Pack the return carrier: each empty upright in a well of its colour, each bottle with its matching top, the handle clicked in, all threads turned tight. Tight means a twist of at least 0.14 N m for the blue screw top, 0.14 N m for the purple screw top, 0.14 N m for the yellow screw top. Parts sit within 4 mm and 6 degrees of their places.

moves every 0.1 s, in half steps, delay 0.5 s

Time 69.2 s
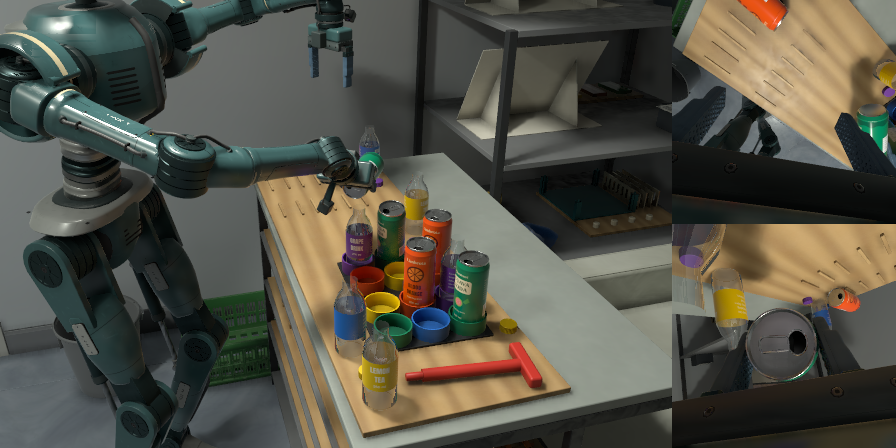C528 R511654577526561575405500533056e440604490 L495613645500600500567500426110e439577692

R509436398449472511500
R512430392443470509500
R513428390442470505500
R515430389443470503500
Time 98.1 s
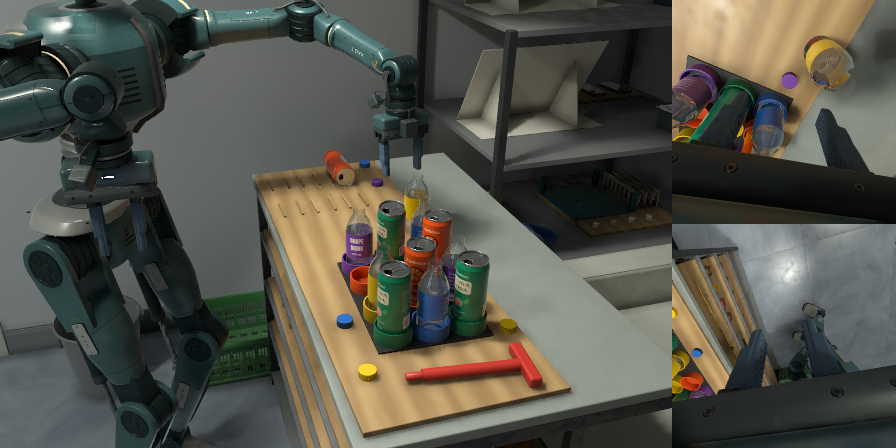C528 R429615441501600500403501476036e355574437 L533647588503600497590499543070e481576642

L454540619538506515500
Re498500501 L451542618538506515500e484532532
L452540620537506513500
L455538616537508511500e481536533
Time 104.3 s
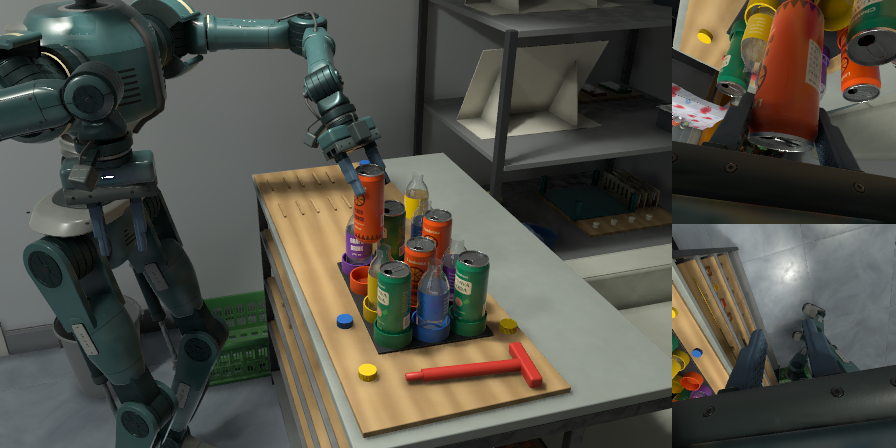C528 R429615441501600500403501476036e355574437 L517633531542579455572500569057e483582630

L497564499e495534491
L500550500e495526493
L500536500
L500520500
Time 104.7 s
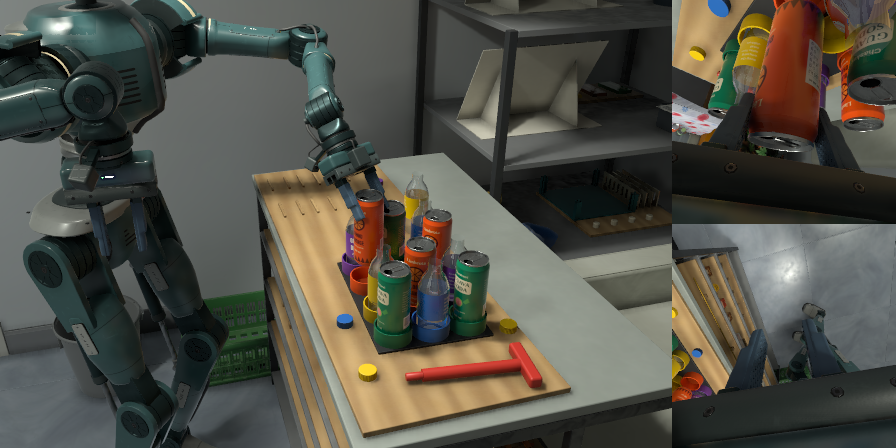C528 R429615441501600500403501476036e355574437 L517648532542579455572500569057e483589629

hold
hold
hold
L500506500500500500510
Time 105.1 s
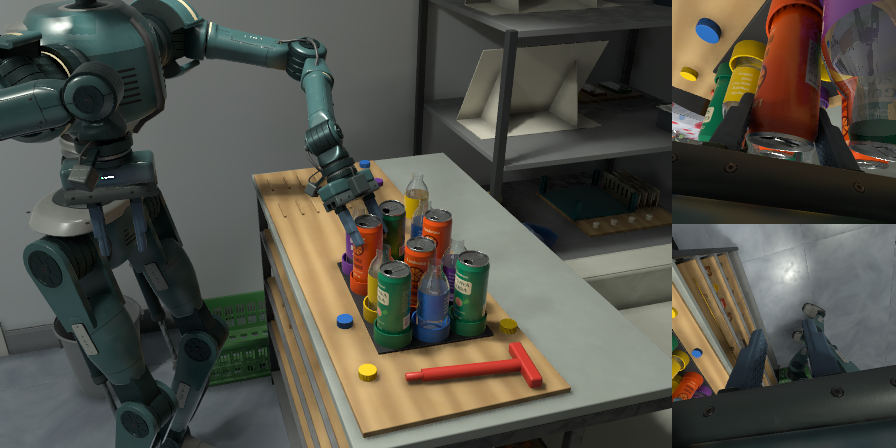C528 R429615441501600500403501476036e355574437 L517661531542579455572500569057e481596627

hold
hold
hold
L499476503
L501436504501500502500
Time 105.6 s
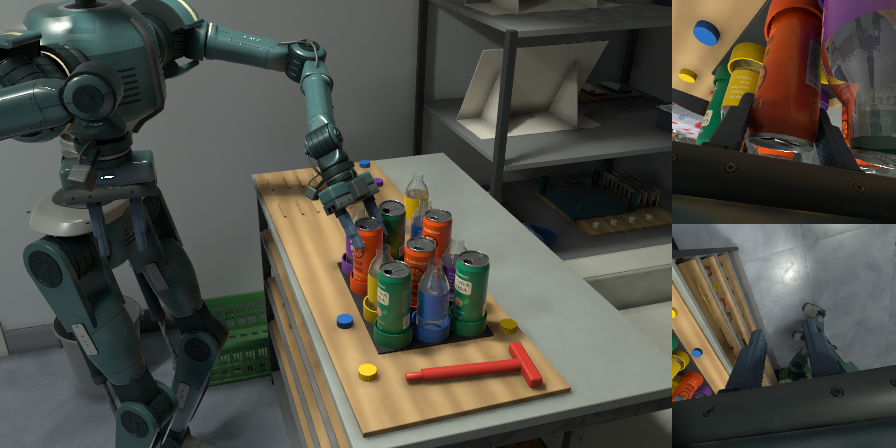C528 R429615441501600500403501476036e355574437 L517662531543578455572500569057e481597627

L508408514506504504497
L514408531513512510500
L527434563522522519500
L539466594534532526497
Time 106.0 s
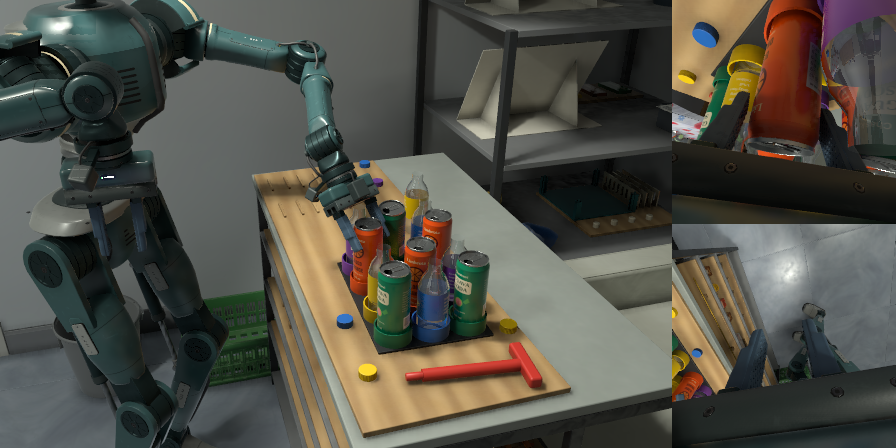C528 R429615441501600500403501476036e355574437 L517662531543578455572500569067e481598627

L547492615543540528500
L547504621548544529497
L549510625551544525500
L551512626553544520497
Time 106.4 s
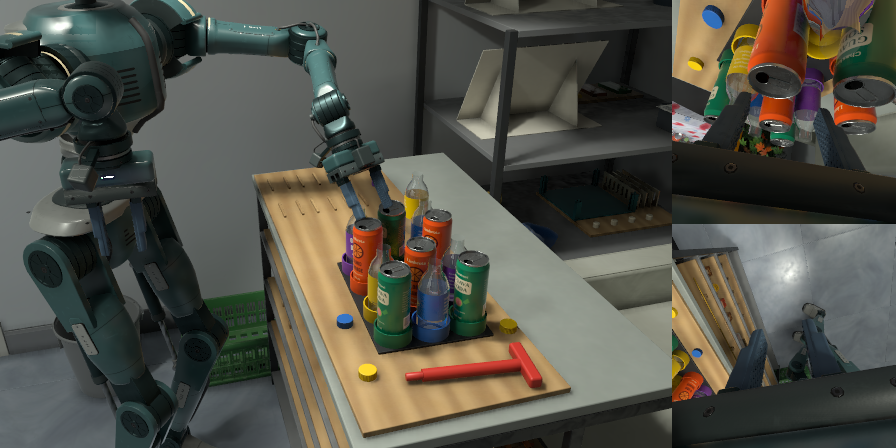C528 R429615441501600500403501476036e355574437 L518645536536583458576500565064e482588631

L554514627555544515500
L556514626556544511497
L555512618552540508500
L547508598545532504497
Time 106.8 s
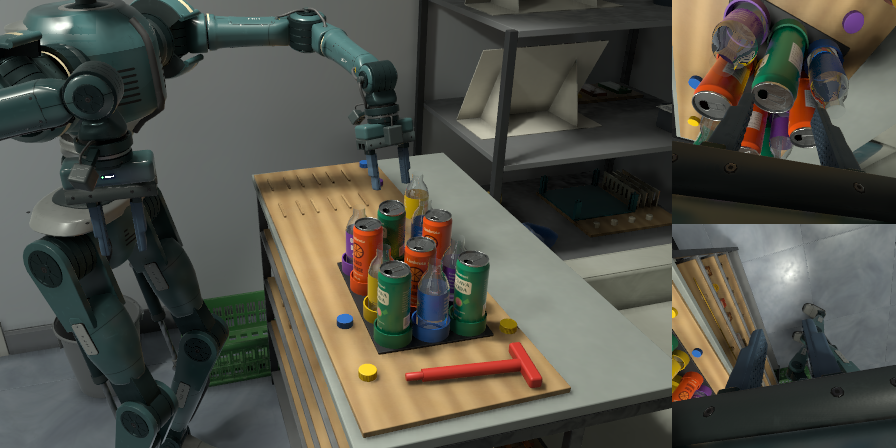C528 R429615441501600500403501476036e355574437 L528643560510597479591499541058e482581634

L532506567530522501500
L517504532514512499497
L505502509506504498500
L500500500502500499497
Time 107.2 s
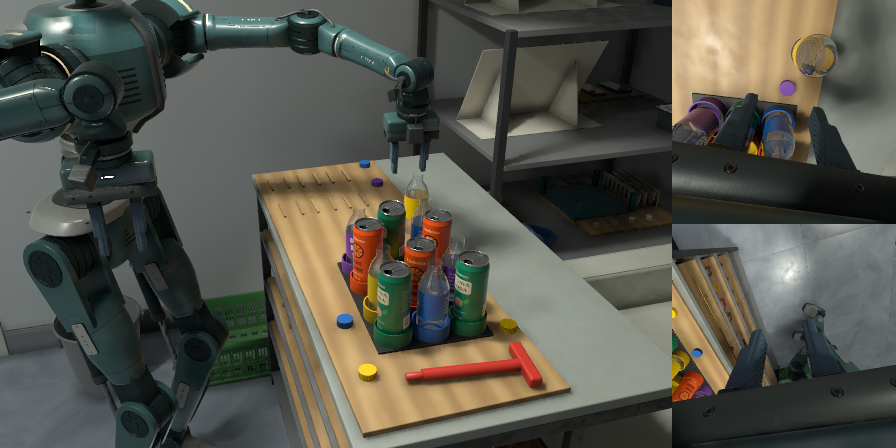C528 R429615441501600500403501476036e355574437 L539646586499599516599500511052e483580626

hold
hold
L501526497
L501550497
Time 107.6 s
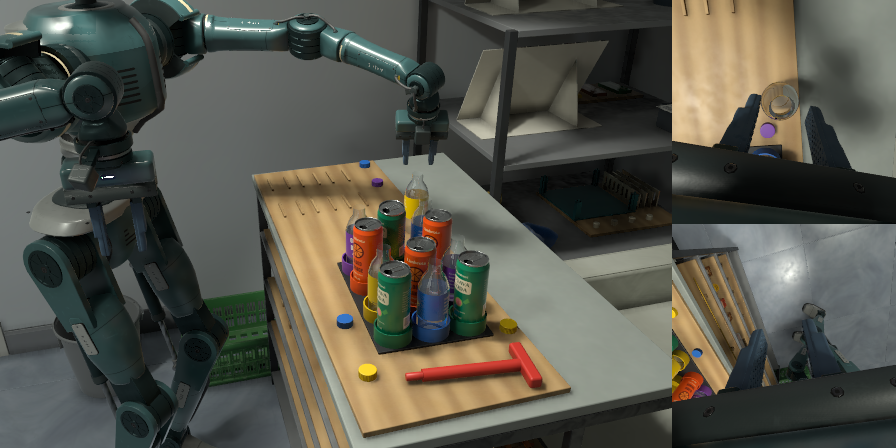C528 R429615441501600500403501476036e355574437 L545647597501594533600500498046e483581621

L499556498
L502542499499502498497
L500522500
L500508500500500500497
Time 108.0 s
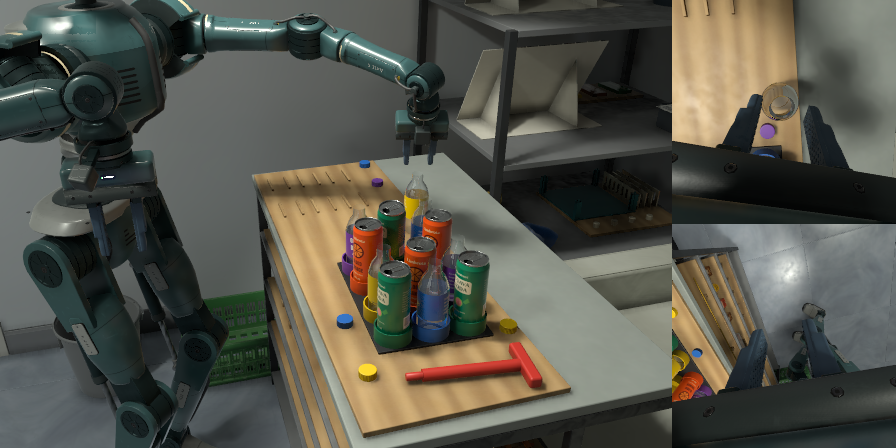C528 R429615441501600500403501476036e355574437 L545647597501594534600500498043e483581620

hold
L500500500500500500497
hold
L500500500500500500497
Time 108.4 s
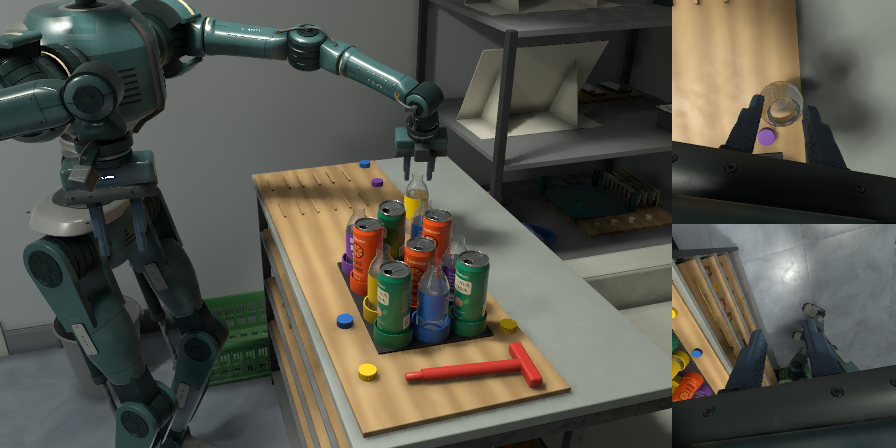C528 R429615441501600500403501476036e355574437 L545657597501594533600500498040e483587618

L500500500
L500500500500500500497
hold
L500500500500500500497
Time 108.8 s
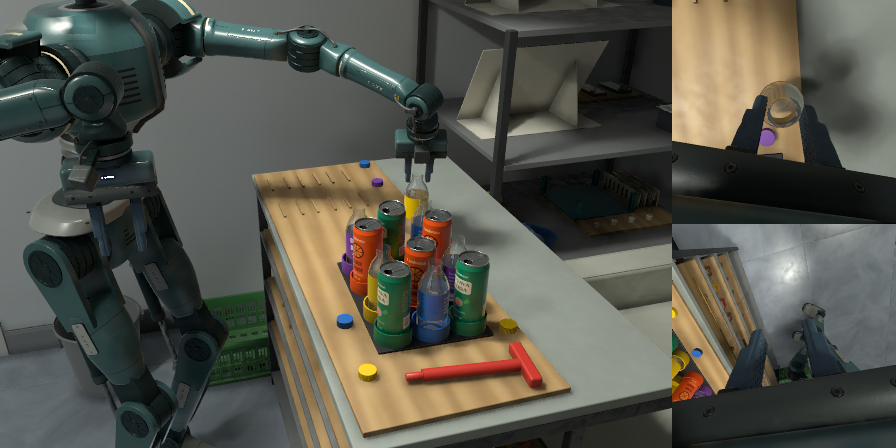C528 R429615441501600500403501476036e355574437 L545658597501594534600500498034e483587618

hold
L499500498500500500497
hold
L499494498500500500497
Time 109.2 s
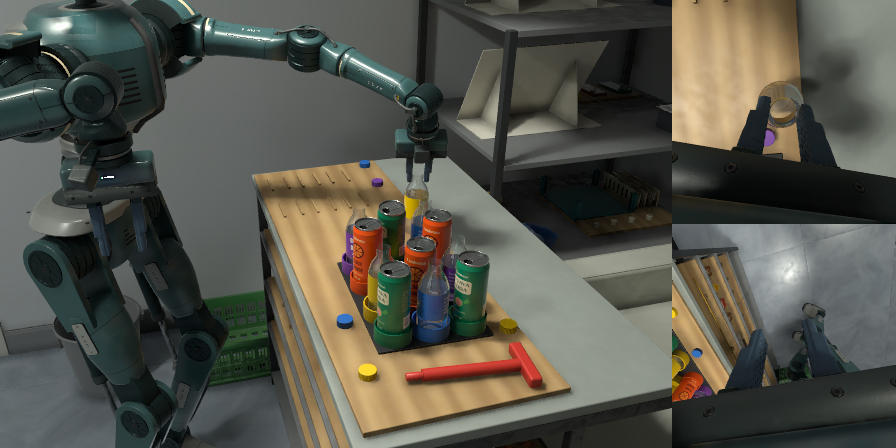C528 R429615441501600500403501476036e355574437 L545657597501594534600500498028e483587618

L498462488500506500497
L494426472500514500497
L490400452500524500500
L486394437500532500500
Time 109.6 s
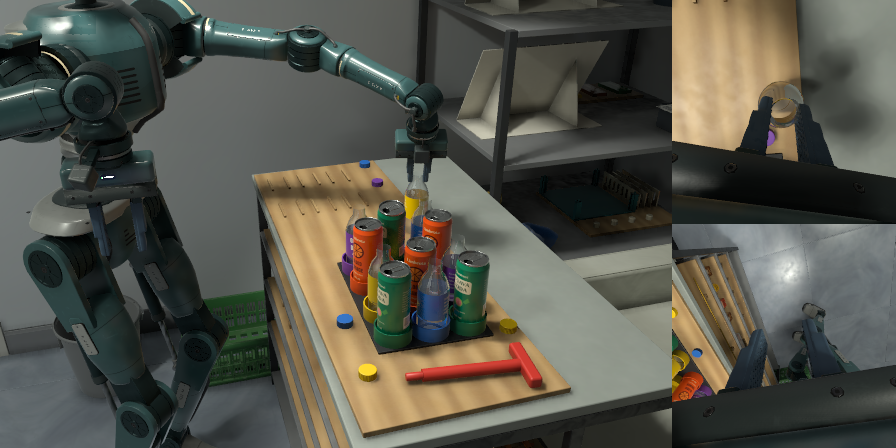C528 R429615441501600500403501476036e355574437 L545657597501594534600500498024e483587618

L485392429500538500500
L484394427500538500500
L484396425500538500500
L483404417501542502500
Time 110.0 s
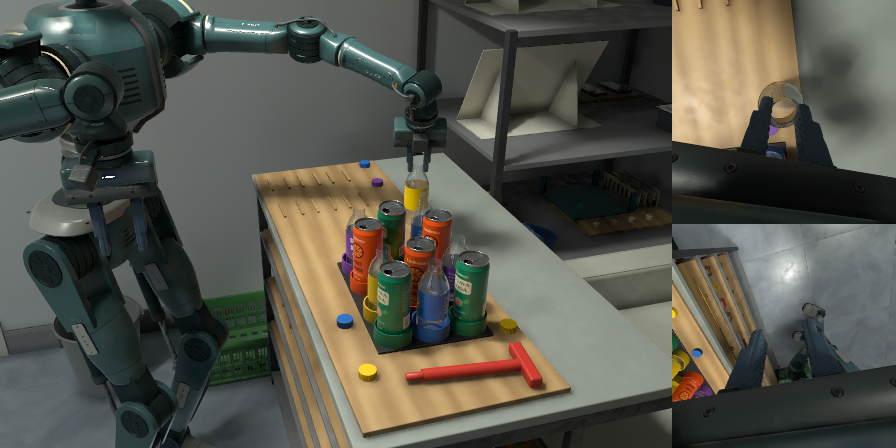C528 R429615441501600500403501476036e355574437 L544647593504594534600499491023e483583619

L479432403501550502500
L475466387500558500500
L474492377499562498500
L476508378499562498500
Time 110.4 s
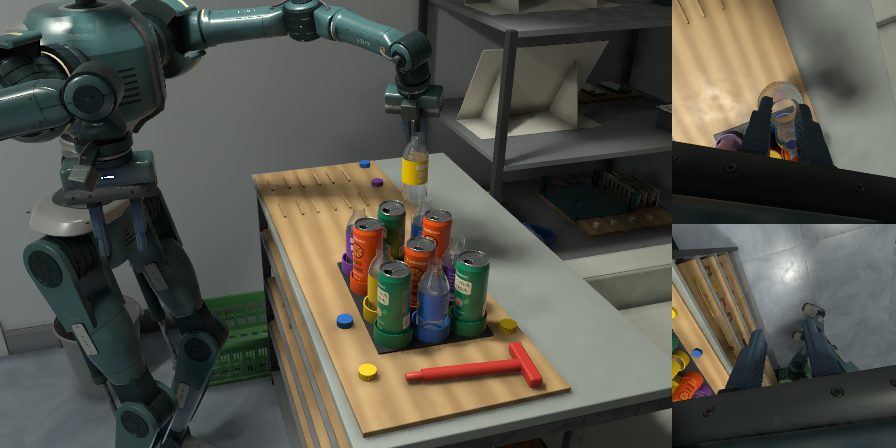C528 R429615441501600500403501476036e355574437 L541625579513594531594499465024e483571617

L479528401500550500500
L484538431500534500500
L493528464500518500500
hold
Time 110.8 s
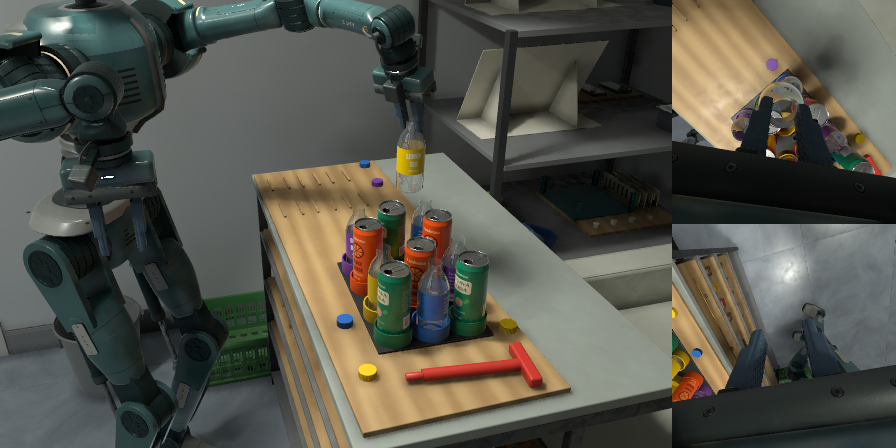C528 R429615441501600500403501476036e355574437 L536613557523594525574500433024e480564606

hold
hold
L500538500498500501500
L500576500e506532504
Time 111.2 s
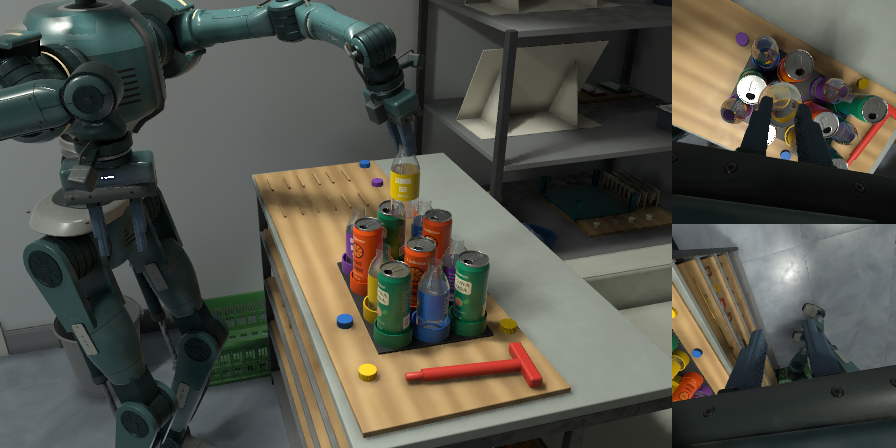C528 R429615441501600500403501476036e355574437 L532618539530594517549500413024e478566595

L499602503e505542502
L501600502
L500594500
L500580500
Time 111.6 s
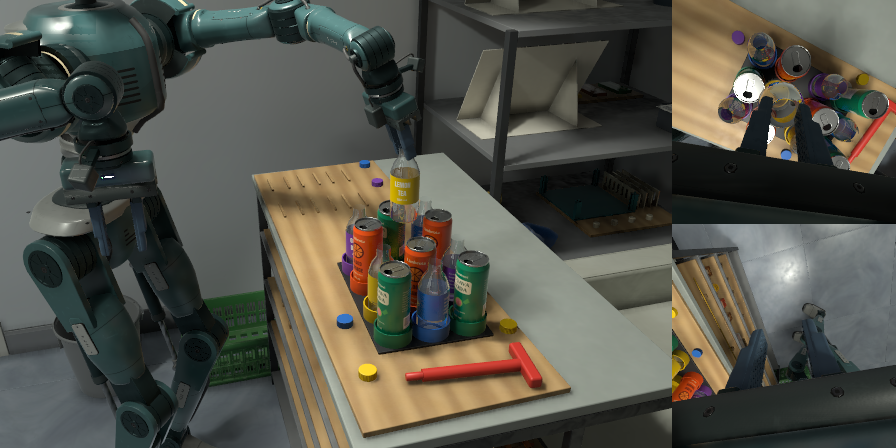C528 R429615441501600500403501476036e355574437 L532619538531594516548499412024e477567594

L499566498
L499556498
L500546500
L501534502
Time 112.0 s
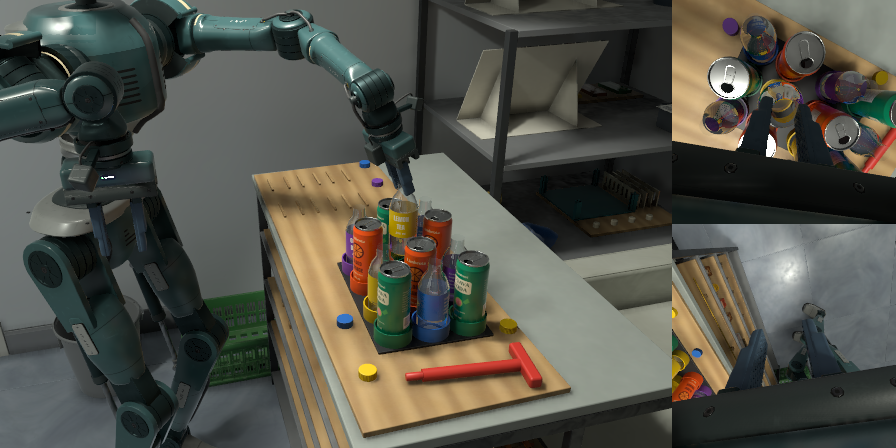C528 R429615441501600500403501476036e355574437 L532639538530594516548499412024e478575594

L500518500
hold
hold
hold
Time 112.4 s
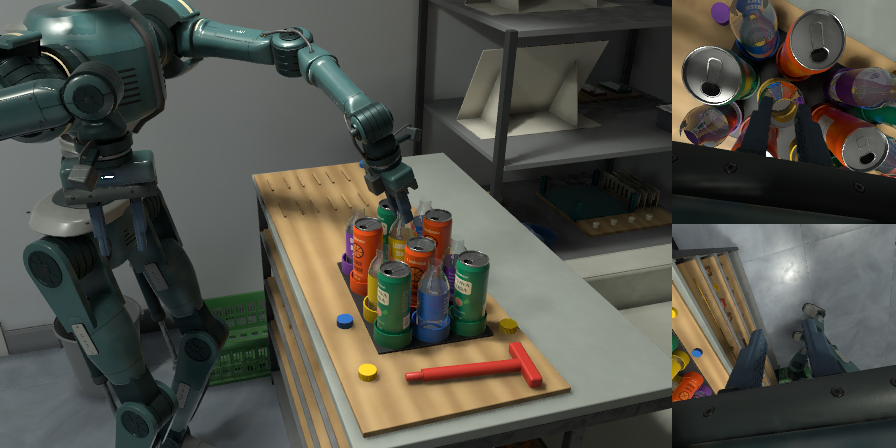C528 R429615441501600500403501476036e355574437 L532653538530594516548499412024e477583592

L497504499498500501512
hold
L500502500
hold
L500478504500496500500
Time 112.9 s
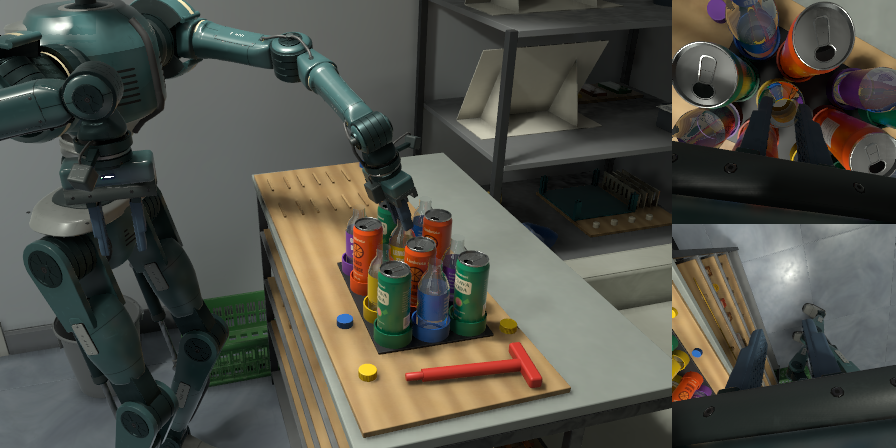C528 R429615441501600500403501476036e355574437 L532656538531594516548499412024e477586591

L499442513501492502500
L498424539499476503508
L494440573498454505500
L491470604494434507500
